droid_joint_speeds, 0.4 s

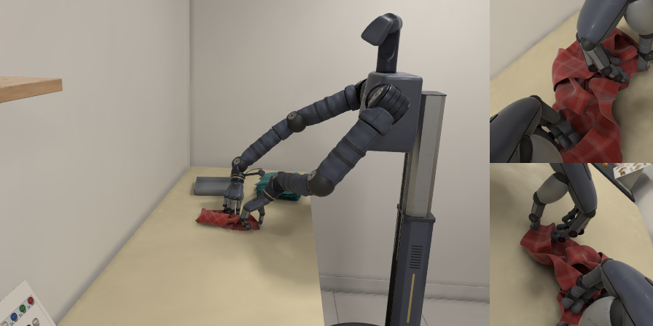R joints 65 12 -126 29 -12 48 74, 591 -117 16, 0 3 -100, 7 100 3, 16, tips 15 29 125, 21 58 126, 4 61 125, -13 58 122, -27 64 109. L joints 36 9 -77 75 -1 -71 86, 516 -6 15, 3 0 -100, -98 -18 -3, 26, tips 14 -21 124, 21 -61 126, 4 -64 125, -13 -64 122, -28 -67 109. Torso joints 847. Base. Camera 356 1784 726, 10 -96 -24, -99 -11 3

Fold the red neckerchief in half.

[-0.02, -0.03, 0.02, -0.04, 0.01, 0.01, -0.01, 1.00, 0.001, 0.021, -0.001, 0.000, -0.024, -0.004, 0.000, -0.018, 0.000, 0.000, -0.019, -0.002, -0.001, -0.013, 0.000, 0.01, 0.00, 0.00, -0.03, -0.02, 0.03, 0.00, 0.90, 0.001, -0.011, 0.000, 0.000, 0.021, 0.001, 0.000, 0.016, 0.000, 0.000, 0.016, 0.000, 0.000, 0.021, 0.000, 0.000, 0.000, 0.000, 0.000]
